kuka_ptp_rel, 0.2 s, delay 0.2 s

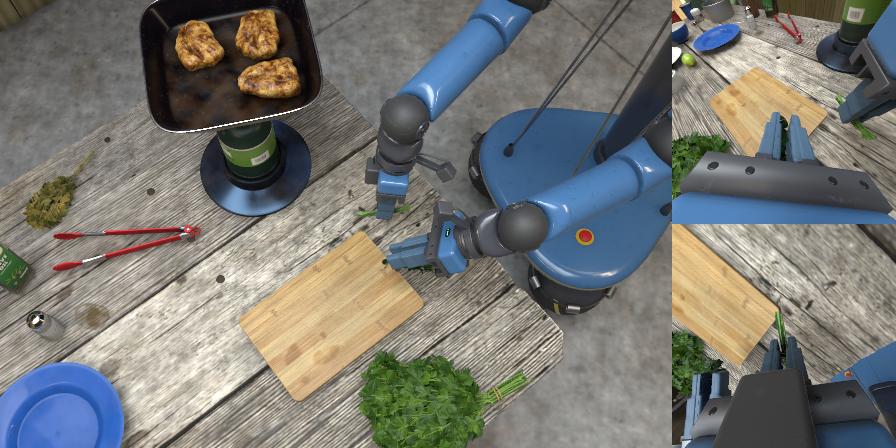R joints -27 45 47 4 -77 53, 661 101 77, 20 18 -96, -42 -87 -25, 12. L joints 8 13 90 31 -54 120, 684 205 111, 77 -32 -55, -55 -77 -32, 13. Torso joints 641. Camera 902 570 1203, -12 -39 -91, -93 37 -4

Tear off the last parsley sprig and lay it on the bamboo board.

R: PTP_REL {A1 1.25, A2 -1.56, A3 1.86, A4 -1.11, A5 0.53, A6 -13.31}
R: GRIP(9.9)
L: PTP_REL {A1 -0.50, A2 4.67, A3 -8.23, A4 -1.28, A5 3.23, A6 5.70}
L: GRIP(11.1)
